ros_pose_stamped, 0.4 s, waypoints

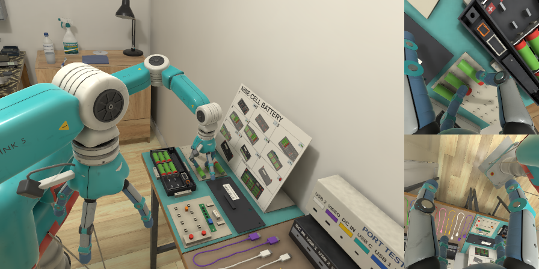R 345 -238 330, 0 0 -100, 0 100 0, 126, tips 0 -73 123, 72 0 123, 0 72 123, -72 0 123. L 502 286 51, 0 0 -100, -89 -45 0, 23, tips 0 18 123, 96 0 108, 0 -19 123, -96 0 109. Base. Camera 484 -544 699, 1 85 -53, 99 6 11
right_pose: {position: {x: 0.3445, y: -0.2382, z: 0.3296}, orientation: {x: 0.000, y: -1.000, z: 0.000, w: 0.001}}
right_gripper: {position: 0.1261}
right_thumb: {thumb_x: 0.0000, thumb_y: -0.0726, thumb_z: 0.1232}
right_index: {index_x: 0.0724, index_y: 0.0000, index_z: 0.1233}
right_middle: {middle_x: 0.0000, middle_y: 0.0724, middle_z: 0.1233}
right_ring: {ring_x: -0.0724, ring_y: 0.0000, ring_z: 0.1233}
left_pose: {position: {x: 0.5021, y: 0.2864, z: 0.0508}, orientation: {x: 0.852, y: -0.523, z: 0.000, w: 0.000}}
left_gripper: {position: 0.0235}
left_thumb: {thumb_x: 0.0000, thumb_y: 0.0183, thumb_z: 0.1233}
left_index: {index_x: 0.0960, index_y: 0.0000, index_z: 0.1085}
left_middle: {middle_x: 0.0000, middle_y: -0.0186, middle_z: 0.1231}
left_ring: {ring_x: -0.0958, ring_y: 0.0000, ring_z: 0.1089}
base: {forward: 0.0000, left: 0.0000, turn_left: 0.000}

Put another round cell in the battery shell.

right_pose: {position: {x: 0.3447, y: -0.2381, z: 0.3293}, orientation: {x: 0.000, y: -1.000, z: 0.000, w: 0.000}}
left_pose: {position: {x: 0.5022, y: 0.2859, z: 0.0215}, orientation: {x: 0.852, y: -0.524, z: -0.001, w: 0.001}}
left_gripper: {position: 0.0238}
left_thumb: {thumb_x: 0.0000, thumb_y: 0.0191, thumb_z: 0.1234}
left_index: {index_x: 0.0961, index_y: 0.0000, index_z: 0.1084}
left_middle: {middle_x: 0.0000, middle_y: -0.0187, middle_z: 0.1231}
left_ring: {ring_x: -0.0960, ring_y: 0.0000, ring_z: 0.1086}
